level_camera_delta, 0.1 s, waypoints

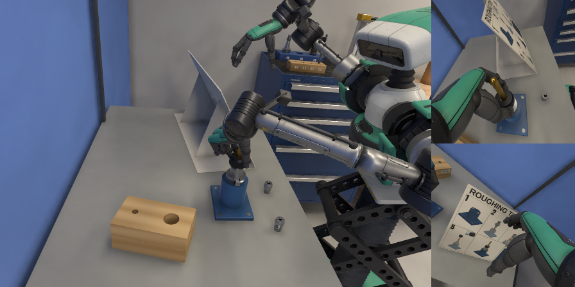R 147 242 930, -1 100 0, -99 -1 -12, 96, tips 15 -12 123, 21 106 124, 4 106 125, -13 107 122, -28 104 102. L 102 396 631, 33 93 17, 51 -2 -86, 36, tips 16 -20 124, 24 -69 126, 7 -72 125, -10 -42 57, -22 -41 52. Base. Camera 1392, 6 50 87, 99 -11 0

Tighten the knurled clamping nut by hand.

R499500500500502500500 L499500500501554499484t498484497i499507499m500508498r500500500l501500501 B500500500
